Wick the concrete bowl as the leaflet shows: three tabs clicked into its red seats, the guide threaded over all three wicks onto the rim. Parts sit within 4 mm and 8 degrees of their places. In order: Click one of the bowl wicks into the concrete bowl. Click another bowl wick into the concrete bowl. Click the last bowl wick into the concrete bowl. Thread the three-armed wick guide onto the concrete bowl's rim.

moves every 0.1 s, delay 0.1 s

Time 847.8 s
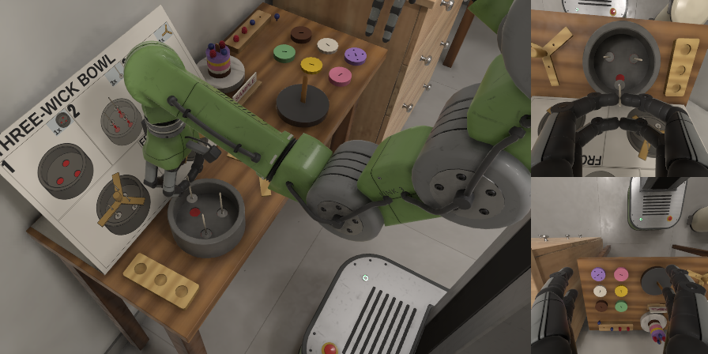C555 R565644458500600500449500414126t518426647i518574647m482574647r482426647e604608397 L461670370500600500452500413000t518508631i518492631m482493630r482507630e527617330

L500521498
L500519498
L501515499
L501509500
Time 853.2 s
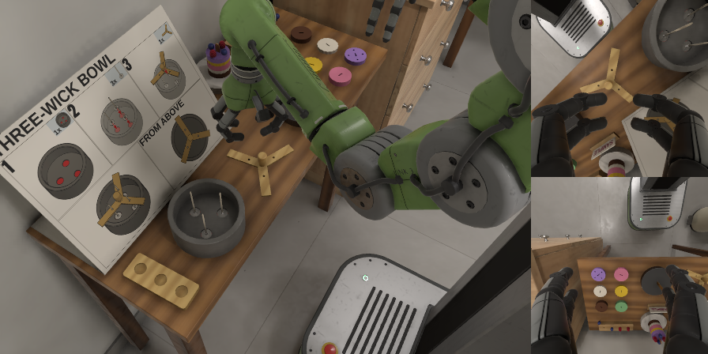C555 R565644458500600500449500414126t518426647i518574647m482574647r482426647e604608397 L493670401499600500403499474032t518524630i518477631m482476631r482524631e536617337

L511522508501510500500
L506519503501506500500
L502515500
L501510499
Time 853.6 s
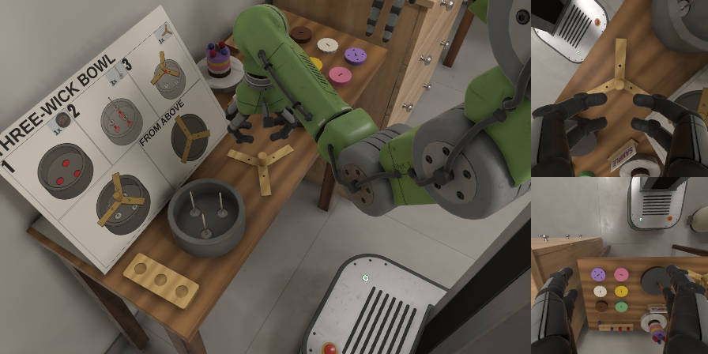C555 R565644458500600500449500414126t518426647i518574647m482574647r482426647e604608397 L497679404500600500401500487032t518524630i518477631m482476631r482524631e538618339

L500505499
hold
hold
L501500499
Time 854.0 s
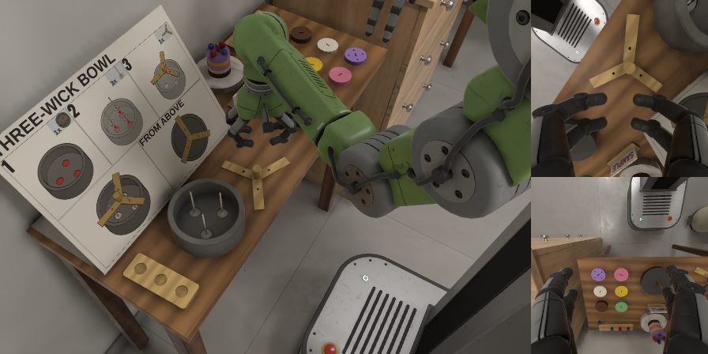C555 R565644458500600500449500414126t518426647i518574647m482574647r482426647e604608397 L497681404500600500401500487032t518524630i518477631m482476631r482524631e538618338

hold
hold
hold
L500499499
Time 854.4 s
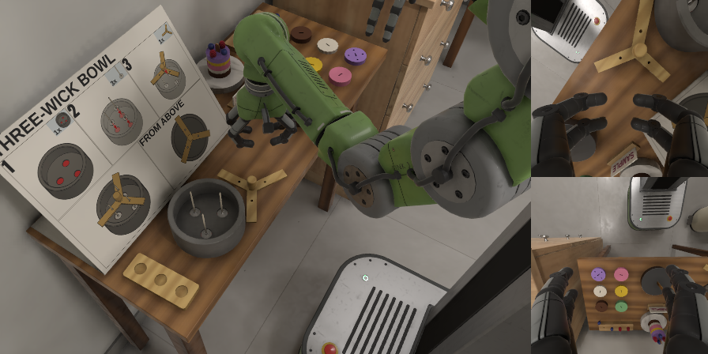C555 R565644458500600500449500414126t518426647i518574647m482574647r482426647e604608397 L497682404500600500401500487032t518524630i518477631m482476631r482524631e538618338

L499499495500502500500
L497498488500504500500
L496498481500505500500
L495498477500507500500
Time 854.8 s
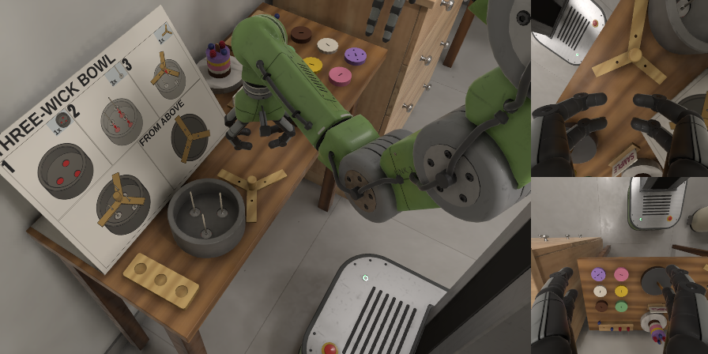C555 R565644458500600500449500414126t518426647i518574647m482574647r482426647e604608397 L496681401500600500400500491032t518524630i518477631m482476631r482524631e538618337

L495498479500507500500
L496499483500504500500
L497501489
L498502494
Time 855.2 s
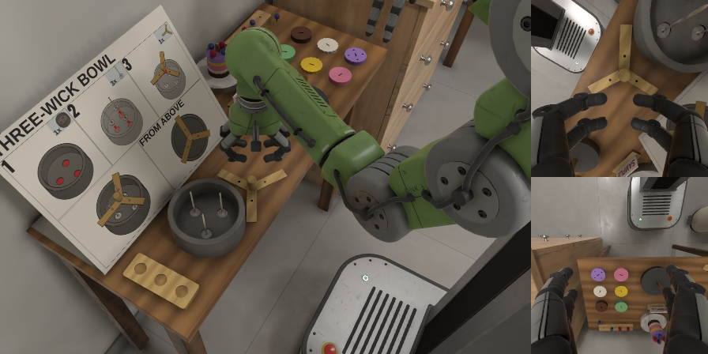C555 R565644458500600500449500414126t518426647i518574647m482574647r482426647e604608397 L494681393500600501400500499032t518524630i518477631m482476631r482524631e540620331

hold
L500501498
L501500499
hold
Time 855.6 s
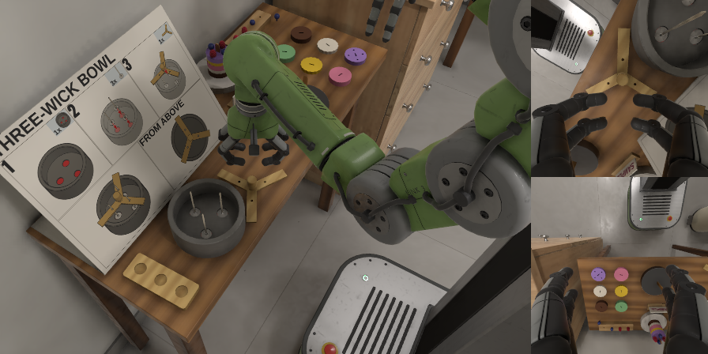C555 R565644458500600500449500414126t518426647i518574647m482574647r482426647e604608397 L494682392500600500400500499032t518524630i518477631m482476631r482524631e540620330

hold
hold
L499498494
L498498490
L498499491
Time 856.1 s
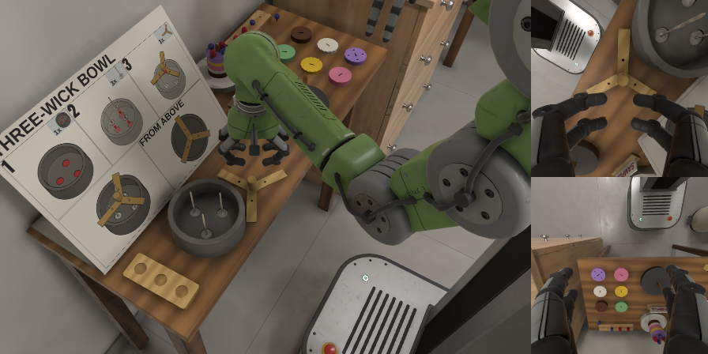C555 R565644458500600500449500414126t518426647i518574647m482574647r482426647e604608397 L494681391500600500400500499032t518524630i518477631m482476631r482524631e540620330

L499501494
hold
hold
L500500499
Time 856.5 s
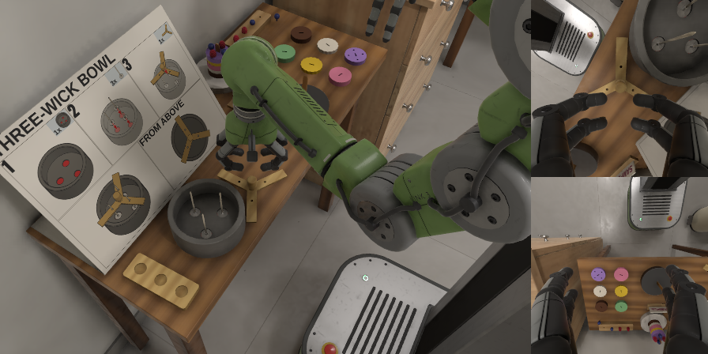C555 R565644458500600500449500414126t518426647i518574647m482574647r482426647e604608397 L493682389500600500400500499032t518524630i518477631m482476631r482524631e541620328

hold
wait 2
L500504499
L500510500
L500517500
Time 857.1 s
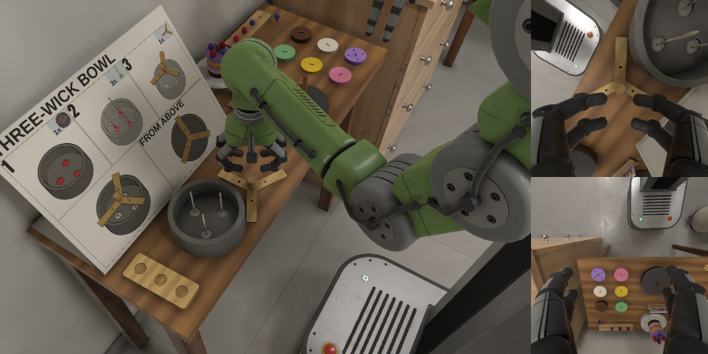C555 R565644458500600500449500414126t518426647i518574647m482574647r482426647e604608397 L493683389500600500400500499032t518524630i518477631m482476631r482524631e541620328

L501522499
L500520499500501501500
L500515499
L501510498
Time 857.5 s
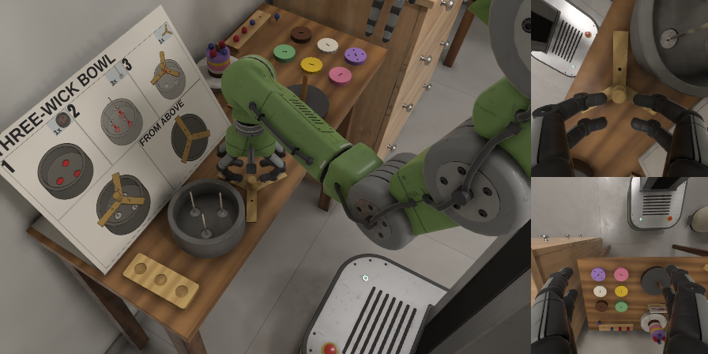C555 R565644458500600500449500414126t518426647i518574647m482574647r482426647e604608397 L493692389500600500400500500032t518524630i518477631m482476631r482524631e541621329

L501505499
L501502499
L500501499
hold
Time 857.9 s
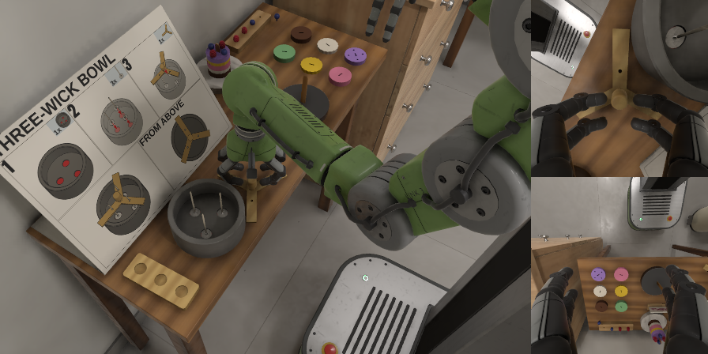C555 R565644458500600500449500414126t518426647i518574647m482574647r482426647e604608397 L493694389500600500400500500032t518524630i518477631m482476631r482524631e541621329

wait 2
Lt500494500i500506499m500506500r500494500
Lt500488500i500512499m500511500r500489500
Lm500512500r500488500
Lt500500499i500502499m500502499r500498499
